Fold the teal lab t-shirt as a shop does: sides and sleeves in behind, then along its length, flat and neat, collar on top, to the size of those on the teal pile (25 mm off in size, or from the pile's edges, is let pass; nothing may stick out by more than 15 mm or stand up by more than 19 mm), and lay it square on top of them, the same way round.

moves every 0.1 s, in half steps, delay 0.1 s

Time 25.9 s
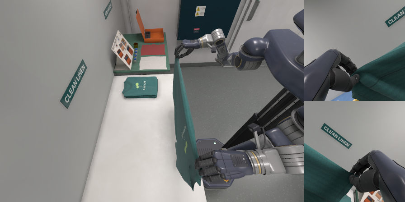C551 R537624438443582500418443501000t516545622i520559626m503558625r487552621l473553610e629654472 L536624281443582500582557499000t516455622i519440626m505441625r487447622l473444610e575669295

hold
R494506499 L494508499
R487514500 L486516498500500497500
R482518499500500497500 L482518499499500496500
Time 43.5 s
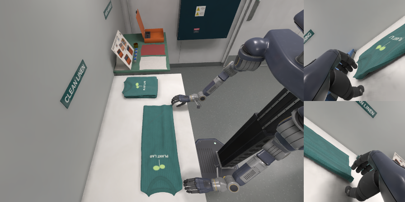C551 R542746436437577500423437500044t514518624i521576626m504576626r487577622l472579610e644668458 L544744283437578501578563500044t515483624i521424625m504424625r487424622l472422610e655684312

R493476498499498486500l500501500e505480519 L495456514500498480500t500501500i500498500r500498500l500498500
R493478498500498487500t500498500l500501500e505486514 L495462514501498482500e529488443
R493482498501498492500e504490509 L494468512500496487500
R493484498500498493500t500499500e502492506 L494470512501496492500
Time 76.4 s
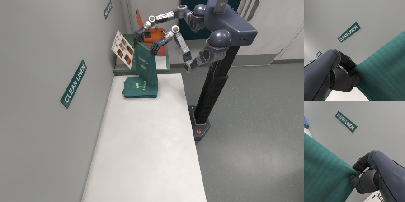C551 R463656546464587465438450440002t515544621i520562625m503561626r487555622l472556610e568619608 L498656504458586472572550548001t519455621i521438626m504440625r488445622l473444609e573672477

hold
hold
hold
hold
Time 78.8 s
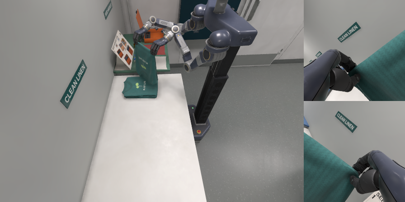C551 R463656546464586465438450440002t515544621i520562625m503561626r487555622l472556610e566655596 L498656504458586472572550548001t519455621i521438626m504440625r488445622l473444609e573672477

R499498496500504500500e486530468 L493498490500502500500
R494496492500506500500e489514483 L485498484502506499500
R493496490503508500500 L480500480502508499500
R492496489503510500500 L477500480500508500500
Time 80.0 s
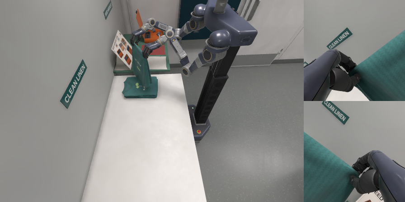C551 R456656542460588474426452452002t515544621i522561625m503561626r487555622l472556610e559661588 L481656493456588481581548534001t520455621i521438626m504440625r488445622l473444609e568675470

R481498485502514499500 L456498475502514499500
R479496486502514499500t504521490 L455498474502514499500
R478498487502514499500 L455498477502514499500
R476498485502514499500l500499500 L453498478500514500500
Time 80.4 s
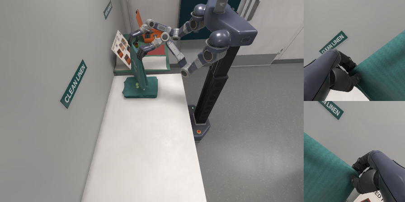C551 R451656539458588479421453460002t514544621i522561625m503562626r487555622l472556610e555660586 L471656489456589487585546526001t520455621i521438626m504440625r488445622l473444609e564675468

R476496485502514499500e475486494 L451498479500512500500
R475496487500512500500m501488495e475486494 L451498479502512499500
R473498488500512500500 L451498479502514499500
R473498488502514499500 L450498480502514499500
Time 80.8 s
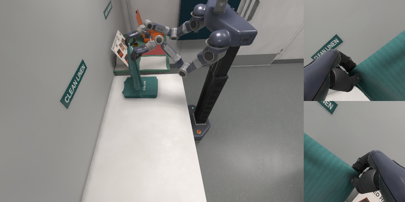C551 R444656537458589483417454468002t514544621i522561625m503562627r487555622l472555610e550658585 L460656485456589491587545517001t520455622i521438626m504440625r488445622l473444609e559674467

R473498488502514499500i498482494 L448498482502512499500i499520493
R473498488502512499500 L447500483502512499500
R470498487502512499500i499482493r500498499 L447498483500514500500
R470498487502514499500t505523489i500481493l500499500 L448498484500514500500r500501500l500501500
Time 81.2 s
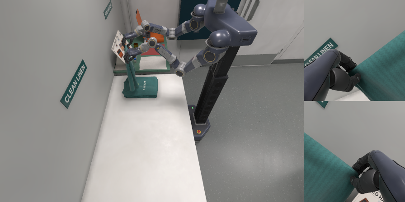C551 R438656535458590488414456476002t513544622i520561626m504561627r487555622l472555610e544656581 L447656481456590496589544509001t520455622i522438626m504440625r488445622l473444609e552670466

R470498487499514498500m501488495 L448500484502512499500t499478489m500509497e464474499
R470498487500512500500 L449500486502510499500
R470500490502510499500r500498500 L452500489500510497500
R470500490502508499500m500487494 L452500489499510498500m500509496
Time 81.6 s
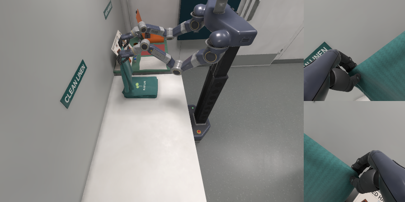C551 R430656533458590492411457484002t514543622i523560626m504562627r487554622l472555610e538654576 L435657478457590500590543501002t520456622i522438626m504441625r488446622l473445609e544665465

R470500490502508499500 L454500490500508500500i498520492r500501499
R468500491500508500500 L458500491502506499500t499477488
R470500493500506500500 L461500495502506499500
R471500495e475476484 L461502495500504500500
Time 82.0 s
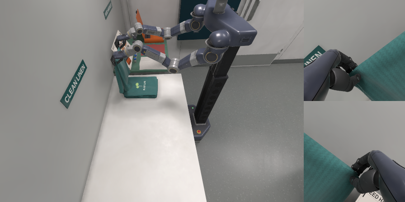C551 R422657531459591495410459490002t514543622i523560626m503561627r487553622l472554610e532650572 L424657477459591502591541495001t520456622i523439626m503441625r488447622l473445609e537659463

R472502496500502500500 L466504495500504500500i497520492
R473506498502502499500 L469506496
R474510495502502499500 L469510496500502500500
R475512497 L473512498
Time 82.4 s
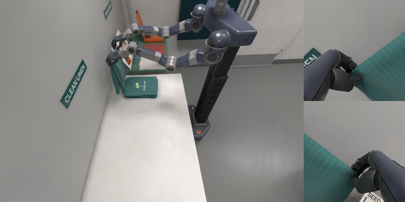C551 R415658531460592496409460491002t514543622i523559626m503561627r487553622l472554610e528646568 L415659476460592504591540492001t520456622i523439626m503441625r488447621l473445609e531653460

R478514497500502500500 L476514495
R480514497 L478514497500500500500
R483512498 L480512497
R486508498 L486510498
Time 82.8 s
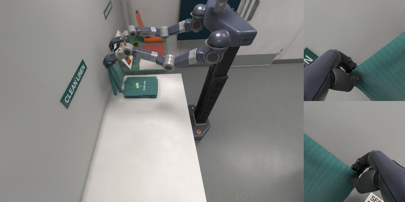C551 R409662531461592497408461492002t514543622i523559626m503561627r487553622l472554610e525644564 L409662476461592504592539492001t520456622i522439626m503441625r488447621l473445609e527648458

R494504499500502500500
hold
R506498498500500500500
hold
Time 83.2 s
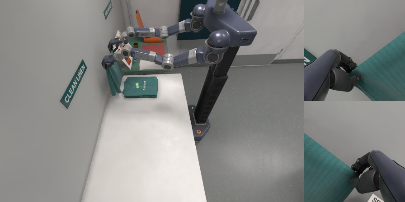C551 R407664531461592497408461493002t514543622i523559626m503561627r487553622l472554610e523643562 L406664476461592504592539492001t520456622i522439626m503441625r488447621l473445609e526646457

hold
L503500498
hold
R503496498
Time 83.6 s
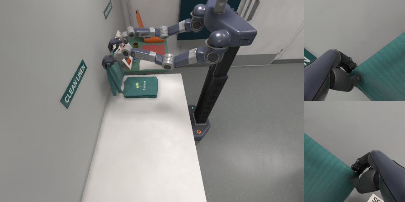C551 R407664531461592497408461493002t514543622i523559626m503561627r487553622l472554610e523643563 L407664476461592504592539492001t520456622i522439626m503441625r488447621l473445609e526646457

R503496498
R503504498 L505504496
R503516498 L506516498
R506526498 L506526498500500497500
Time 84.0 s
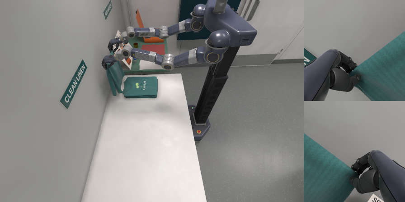C551 R407664531461592497408461493002t514543622i523559626m503561627r487553622l472554610e523643562 L407664476461592504591540492001t520456622i522439626m503441625r488447621l473445609e526647457

R509530498500500497500 L507530500
R512530499 L510528497
R513528498 L513528498
R519520498499500498500 L519522498500502497500
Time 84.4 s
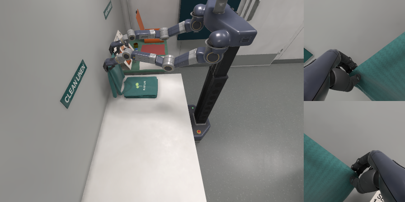C551 R408671531462593497408462493002t514543622i523559626m503561627r487553622l472554610e525647562 L407671476462592504592538492001t520456622i522439626m503441625r488447621l473445609e527649457

R524514499500500497500 L524514499
R533508497502500496500e511508514 L536508498499500496500
R543506497501500494500 L546506498498500494500
R549506498500500493500 L550506500500500493500
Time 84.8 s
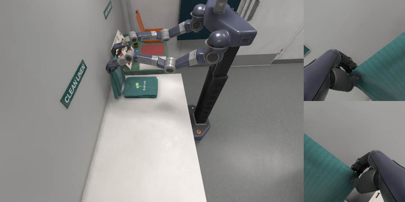C551 R414675530464593498407464492002t514543622i523559626m503561627r487553622l472554610e529651566 L414675476465593503593536491001t520456622i522439626m503441625r488447621l473445609e532657458

R552510498500500493500 L549510498501500494500
R546514498501500494500 L546514498499500496500
R542520496501500494500 L542522499498500494500
R540526497501500494500 L539526498500500493500
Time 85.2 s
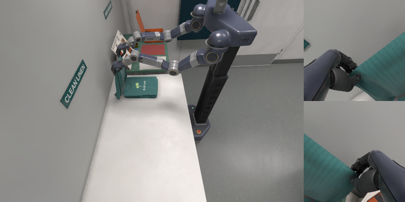C551 R424678530469595498405468493002t514543622i523559626m503561627r487553622l472554610e535657569 L424678476468595503594532491001t520456622i522439626m503441625r488447621l473445609e539664459

R539530498501500494500 L538530497
R539532498 L539532498499500496500
R539530498500500497500 L539530498499500496500e528522504
R538530497500500497500e522516506 L539528498500500497500
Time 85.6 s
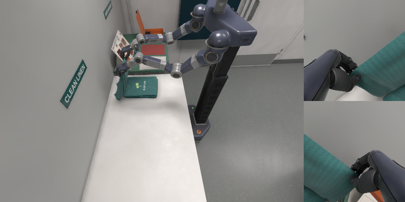C551 R431685530471596498405471493002t514543622i523559626m503561627r487553622l472554610e539661569 L431685476472596503595528491002t520456622i522439626m503441625r488447621l473445609e543668458

R536528498499500496500e522514506 L537530499500500497500
R534526499 L533528497500500497500
R533528497502500496500 L533528497499500496500
R530526497 L530526497
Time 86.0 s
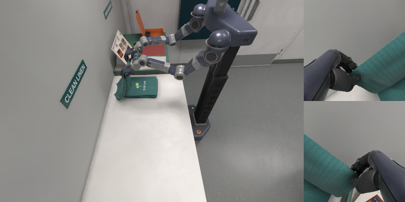C551 R439691530473596497404473493002t514543622i523559626m503561627r487553622l472554610e546666571 L438691476474596503596527491001t520456622i522439626m503441625r488447621l473445609e550673458

R529524498500500497500 L529524498
R528522497 L527522499
R524520499 L524520499500500497500
R522516499 L522518499
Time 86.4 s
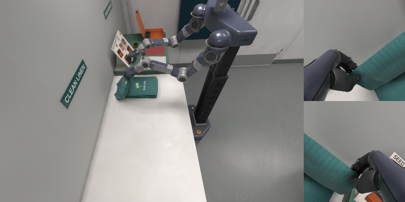C551 R445697530475597498403475493002t514543622i523559626m503561627r487553622l472554610e551671570 L445697476475597502596525491001t520456622i522439626m503441625r488447621l473445609e556677456

R519514498 L520516497
R515510496 L514510499
hold
hold
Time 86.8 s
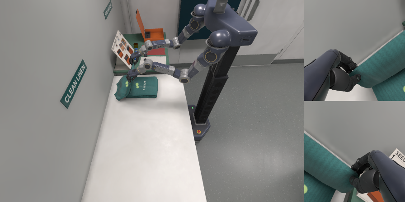C551 R449701530475597498403475493002t514543622i523559626m503561627r487553622l472554610e555674569 L448701476476597502597524491001t520456622i522439626m503441625r488447621l473445609e559679455

hold
hold
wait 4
R510506500 L509504498501500502500
R519514498501500502500 L516512498500500503500
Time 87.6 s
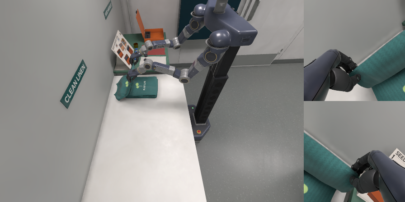C551 R449701530475597498403475493002t514543622i523559626m503561627r487553622l472554610e555674569 L448701476476597502597524491001t520456622i522439626m503441625r488447621l473445609e559679455

R524518499500500503500 L524518499501500504500
R527520499499500506500 L529522498501500504500
R532522499e537520492 L530524497501500504500
R533526497501500504500e538520491 L532526499501500504500
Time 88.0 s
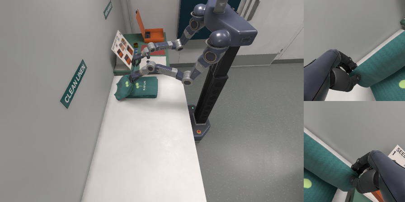C551 R455706530473596498404473493002t514543622i523559626m503561627r487553622l472554610e564679567 L454706476473596503596527491001t520456622i522439626m503441625r488447621l473445609e566683451

R533528497499500506500 L534528499501500504500
R536530498499500506500 L536530498500500507500
R539530498499500506500 L539530498500500507500
R542532499500500507500 L542532499500500507500
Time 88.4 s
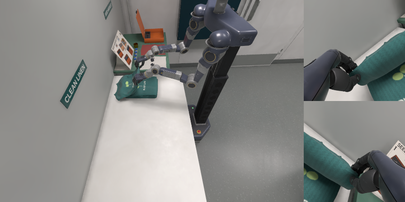C551 R461712530469595498405469493002t514543622i523559626m503561627r487553622l472554610e572683563 L460712476469595503595531491001t520456622i522439626m503441625r488447621l473445609e573686447

R543534500500500507500 L542532499502502506500
R543534500499500506500 L542532499502502506500
R539530498499500506500 L536528498500500507500
R528518497499500506500e542512393 L529524498
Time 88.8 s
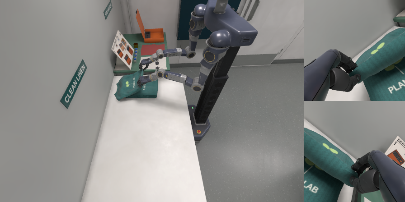C551 R470720530464593497407464493002t514543622i523559626m503561627r487553622l472554610e587688551 L469719476464593504593536491001t520456622i522439626m503441625r488447621l473445609e582689440

R523514497499500506500e528502355 L527522499501500504500
R532524499499500506500e526488362 L533526500502500506500
R545534496502498506500e533482407 L540530497500500507500
R547534499503500508500e537484449 L544532499500500507500
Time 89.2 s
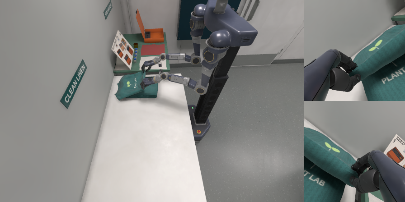C551 R475725529460591496409460493002t514543622i523559626m503561627r487553622l472554610e595688524 L475725476460592504591540491001t520456622i522439626m503441625r488447621l473445609e588690434

R545532503500500507500e535488473 L544530502502500509500
R542532506500500507500e533490487 L541530501502500509500
R538530504500500507500e533492497 L538528501500500507500
R537528499499500506500e531492501 L536526501500500507500
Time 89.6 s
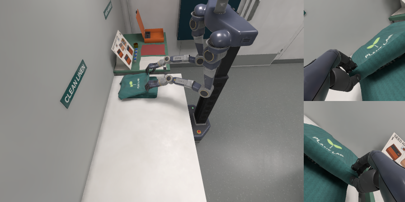C551 R484732529454589496411454493002t514543622i523560626m503561627r487553622l472554610e603685516 L484732476454589505588546491001t520456622i522439626m503441625r488447621l473445609e594689426

R536524501500500507500e529494505 L534524499500500507500
R533522500500500507500e526494505 L533522500500500507500
R531520501499500506500e520494500 L530518500502500506500
R528516501499500506500 L526516501501500504500
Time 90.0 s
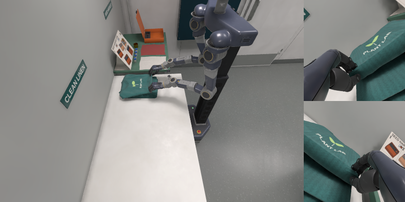C551 R492737529449586496414449493002t514543622i523560626m503561627r487553622l472554610e611683516 L491737476449586505586551492001t520456622i522439626m503441625r488447621l473445609e597688420

R523514500 L523516497501500504500
R513510500500500503500 L514508499
hold
R503500500 L503500500
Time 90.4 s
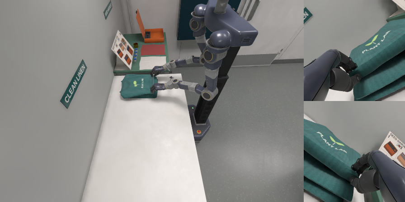C551 R495739529447585496415447494002t514543622i523560626m503561627r487553622l472554610e612682515 L494739476447585506584553492001t520456622i522439626m503441625r488447621l473445609e598688418

hold
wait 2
L503500500
R507502500 L507502500498500501500
R512504499501500502500 L510504500
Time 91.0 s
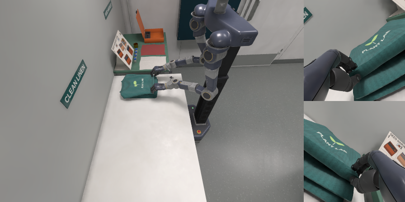C551 R495739529447585496415447493002t514543622i523560626m503561627r487553622l472554610e612682515 L494739476447585506585553492001t520456622i522439626m503441625r488447621l473445609e598688418

R514506499 L514508499500500503500
R516510501500500503500t504524488 L517508499
R517510499l500499500 L517508499500500503500
R517510499500500503500 L516510501500500503500
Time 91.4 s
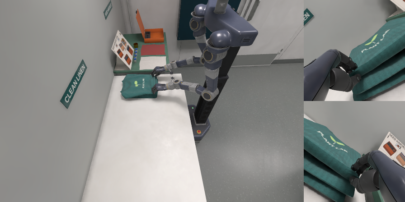C551 R498741529446584496416445493002t514543622i523560626m503561626r487553622l472554610e613681513 L497741476446584505583554492002t520456622i522439626m503441625r488447621l473445609e598688416

R516510498 L514510499501500502500
R512510499 L513510500
R509508498500500500500 L510510500500500500500
Rt504525488
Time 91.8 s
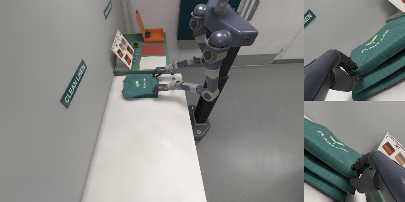C551 R500741529444583496418444493003t514543622i523560626m503561626r487553622l472553610e613680510 L499742476444583506582556493002t520457622i522438626m503440625r488447621l473445609e598687415

Lm501510496
hold
Ri497481492 L504506499
R504502499m501487495r501498500 L503500500
R502496499499500496500 L503496500499500496500
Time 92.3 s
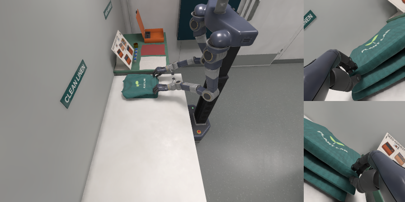C551 R500741529443582496418443493003t514543623i523561626m503561626r487553622l472553610e613680510 L499742476444582506582557493002t520457622i522438626m504440625r488447621l473445609e598687415

R503494500501500494500 L504494499498500494500
R506494501501500494500i498480492 L506494501498500494500
R509496498501500494500 L507496500501500494500l500501500
R508498501501500494500r500499499 L507498500501500494500
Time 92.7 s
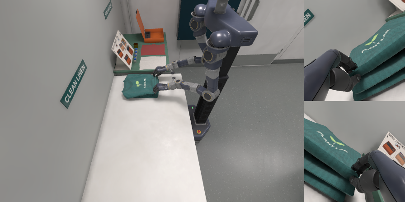C551 R501740529446584496416446493002t514543623i523560626m503560627r488552622l472553610e615680511 L500740476447584505584554492002t520457622i522439626m504441625r488447621l473445609e599687415

R507498500499500496500 L507498500499500496500
R506498501499500496500 L506498501499500496500
hold
R503500500 L503500500
